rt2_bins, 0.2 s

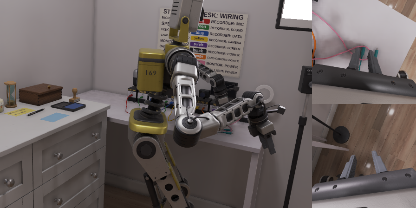R 383 -321 881, 46 8 -89, 17 -99 0, 41. L 381 251 821, 42 -8 -90, -20 -98 0, 21. Base. Camera -117 -1500 1346, 5 96 -26, 100 -4 8

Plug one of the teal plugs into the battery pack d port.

0 128 128 128 128 128 128 161 128 125 121 128 128 128 207 128 128 128
